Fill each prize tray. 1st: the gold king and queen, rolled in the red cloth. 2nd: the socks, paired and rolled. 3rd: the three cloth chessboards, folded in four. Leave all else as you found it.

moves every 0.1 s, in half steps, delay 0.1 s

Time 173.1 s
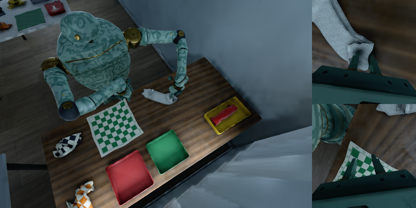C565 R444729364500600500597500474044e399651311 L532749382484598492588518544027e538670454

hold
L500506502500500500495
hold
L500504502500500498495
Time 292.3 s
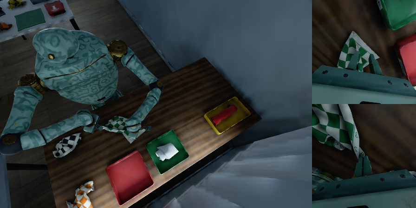C565 R399738315500600500476500403002e350648274 L463738303497600501474500403030e497691366

L448510447497498493500
L467508466
hold
hold
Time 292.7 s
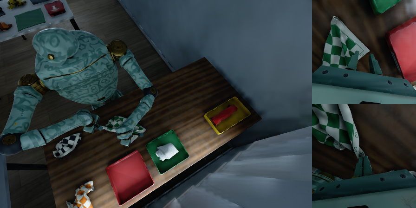C565 R399738314500600500476500403002e350648274 L456739295500600500475500403030e490692359

L500498502
hold
L498500500
L497510493
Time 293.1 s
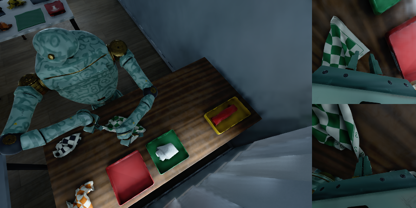C565 R399738315500600500476500403002e350648274 L456739295500600500475500403030e490692359

L494520485
L492524485e477520494
L494526487
L497526493
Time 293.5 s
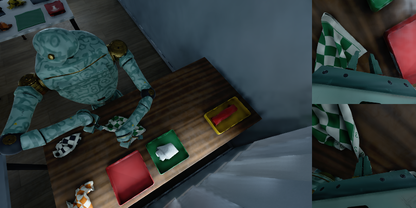C565 R399738314500600500476500403002e350648274 L455744293500600500475500403030e487694358

L496526497
L498528498
L500526500
L500516502
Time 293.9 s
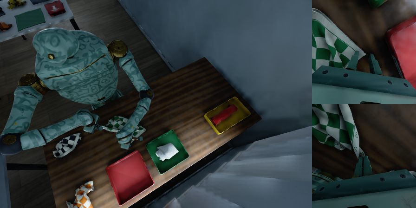C565 R399738315500600500476500403002e350648274 L454750292500600500475500403030e484697358

hold
hold
hold
L500504500500500500497
hold
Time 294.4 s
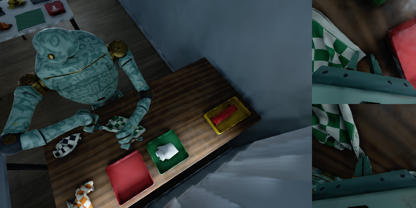C565 R399738315500600500476500403002e350648274 L454751292500600500475500403030e483698358

hold
L500504502498500500497
hold
L500504500500500500497
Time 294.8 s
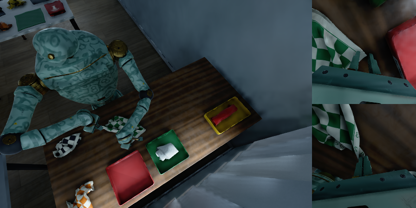C565 R399738315500600500476500403002e350648274 L454751292500600500475500403024e483698358

hold
L500504500500500500497
hold
L500504500498500502497
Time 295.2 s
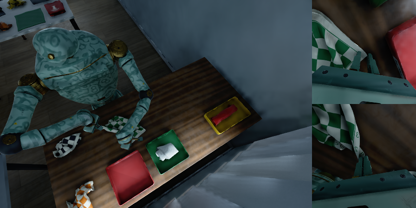C565 R399738315500600500476500403002e350648274 L454751292500600501475501403019e483698358

hold
L500504500500500500497
hold
L498504500498500500497
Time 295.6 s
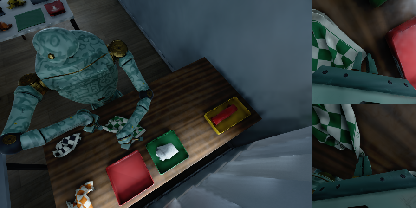C565 R399738315500600500476500403002e350648274 L454751292500600501475501403014e483698358

hold
L500504502500500500497
hold
L500504500500500500497
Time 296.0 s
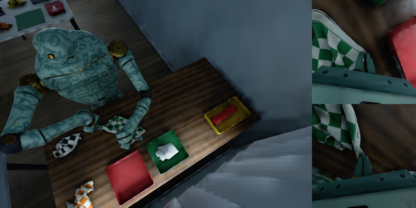C565 R399738315500600500476500403002e350648274 L454751292500600500475500403006e483698358

hold
hold
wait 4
R501490496500508500500e498492502 L500490502
R501482492500518500500e492486501 L499474504
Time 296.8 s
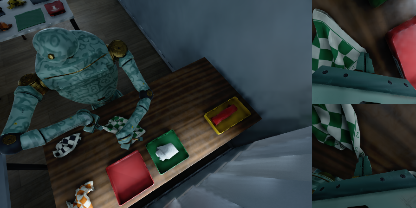C565 R399738315500600500475500403002e350648274 L454750292500600500475500403002e483698358

R502478490500522500500 L499462504
R500478490500522500500 L499462504
R500480488500522500500 L501462504498500502500
R500480488500522500500 L501462504496498501500
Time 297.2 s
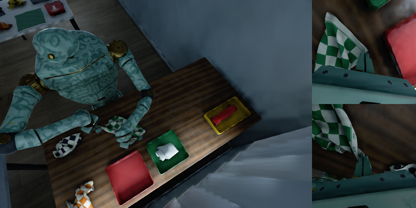C565 R399733312500600500458500409002e347645274 L454742292500600499475499403002e486694358

R502478488500522498500 L503464505494496501500
R502478488500522498500 L503464507493494503500
R502478486501522496500 L505464509493494503500
R504476487501522496500 L507464509493494503500
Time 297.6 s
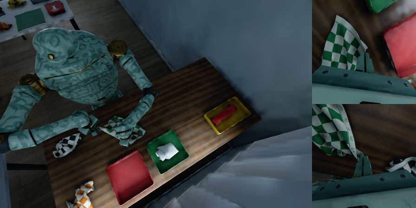C565 R399728309502600500443501418002e342644274 L455734294499600494478494403002e491691359

R504476487501522496500 L507466509494494501500
R505476485501522494500 L507466509494494501500
R503478482501520494500 L506466511493494503500
R503478482501520494500 L508464512491494503500
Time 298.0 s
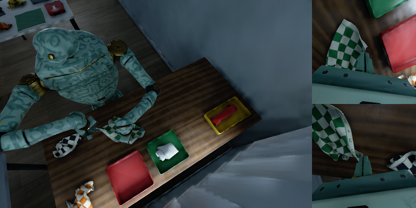C565 R400723305506600501431505428002e337643274 L457727296498599489483488402002e495688362

R505476483501522494500 L508466512492496501500
R505476483501522496500 L508466513494496501500
R505476483501522496500 L510466514493494503500
R505474483501522494500 L510464512493494503500
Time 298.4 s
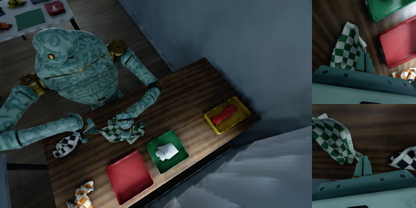C565 R401719302509600500422507438002e333642274 L459720298497599483486483402002e499685364

R505474483501520494500 L508464512494494501500e514490513
R503474480501520494500 L506466511494494501500
R503474480501522494500 L506466511491494503500
R505474483501522494500 L508464512491496503500
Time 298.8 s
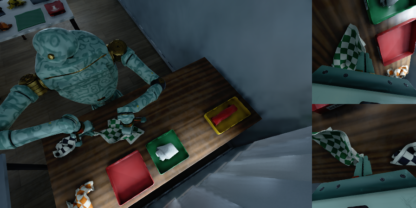C565 R402713297515599499412512453002e328640275 L461712300497597477492477403002e503682368

R507472483501522496500e489484504 L508466512492496501500
R505472481501520494500 L506466511490496500500
R505472481501520492500 L508464512490496500500
R505472483502520490500 L508464512492496501500
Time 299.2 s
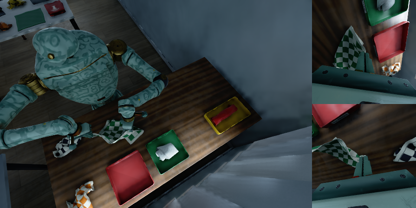C565 R404707293519598497407517468002e324638276 L462705303497595470494470405002e507678372

R507472481500520490500 L508466512492496501500
R507470481500520490500 L506466511491496503500
R507470481500520490500 L508464512491496503500
R506470479500518490500 L508464512490496500500
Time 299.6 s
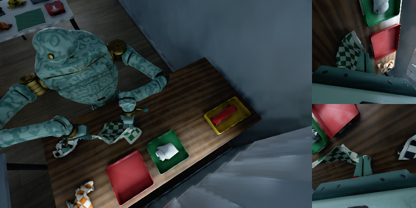C565 R405701289526596494405525482002e320638277 L464697305497593464498464407002e510675375

R506470479500518490500 L506466511490496500500
R507468481500520490500 L506464511492496501500
R507468481500520490500 L509464510492496501500
R505466481500520490500 L509464510490496500500e508492512
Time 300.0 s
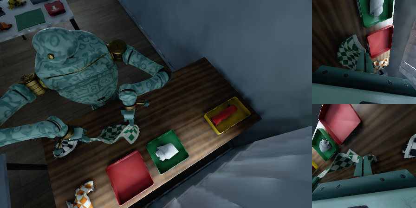C565 R407695285531594491405531494002e318637278 L466690307498591458500458409002e512672378

R505464481500520490500 L507464509489496502500
R505464481500520490500 L507464507491496503500
R505462483500518490500 L505462505492496501500
R503460484500518488500 L505462505492496501500
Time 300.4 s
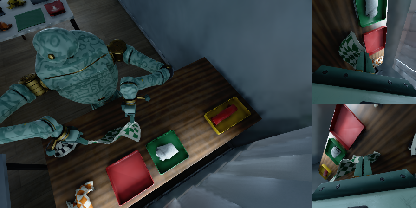C565 R408686280538591485408539509002e315636279 L468682309498587451504451413002e514668380

R503458484498518488500e484484510 L505464505492496501500
R503454484496516485500e484488510 L505464505491498503500
R502450486496514485500e482490509 L505462505491498503500
R502446486497514483500 L504460503492496501500
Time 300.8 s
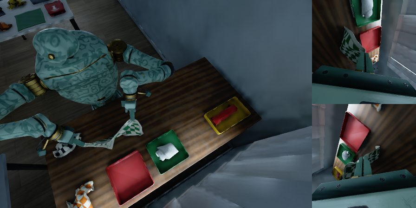C565 R409676277545587479415549519002e312634281 L469674309498584445507446416002e515665382

R502442486495514483500 L504460503492496501500
R500444488495512483500 L504464503491496503500
R499464494 L504478503
R500486498499502496500
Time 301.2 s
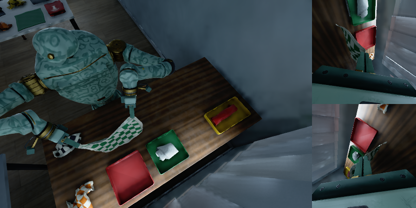C565 R409666274552581472422558524002e308632283 L470667310499581441510441420002e516661383

hold
hold
hold
hold
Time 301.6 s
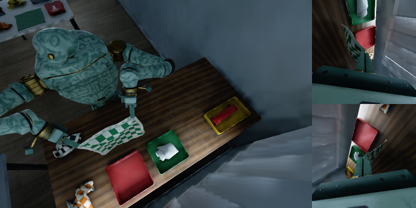C565 R409666274552581472423559525002e308632283 L470667310499581441509441420002e516661383

hold
hold
hold
hold
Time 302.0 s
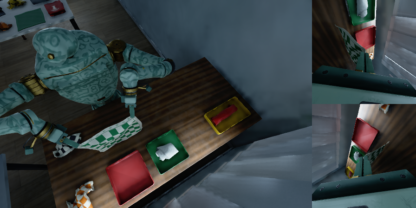C565 R409666274552581472423559525002e308632283 L470667310499581441509441420002e516661383

hold
hold
hold
hold
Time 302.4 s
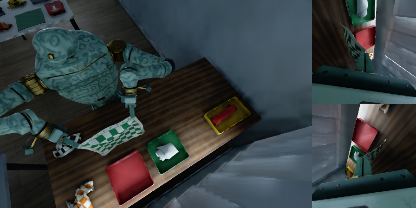C565 R409666274552581472423559525002e308632283 L470667310499581441509441420002e516661383

hold
hold
hold
hold
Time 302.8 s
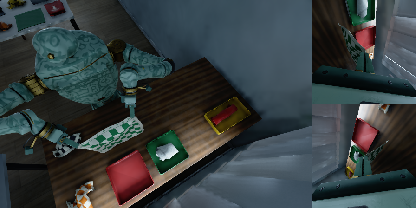C565 R409666274552581472423559525002e308632283 L470667310499581441509441420002e516661383

hold
hold
hold
hold
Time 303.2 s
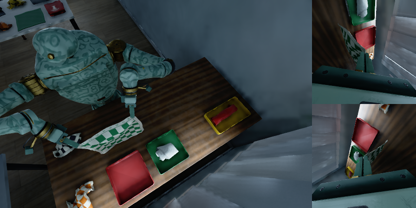C565 R409666274552581472423559525002e308632283 L470667310499581441509441420002e516661383

hold
hold
hold
hold
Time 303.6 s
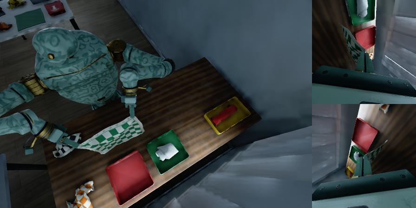C565 R409666274552581472423559525002e308632283 L470667310499581441509441420002e516661383

R506506487502504500500 L508506487
R515512472506506501500 L517512472504500503500
R520516467508506501500 L519516469506500503500
R515516474510506502500 L514516476506500503500e492518485
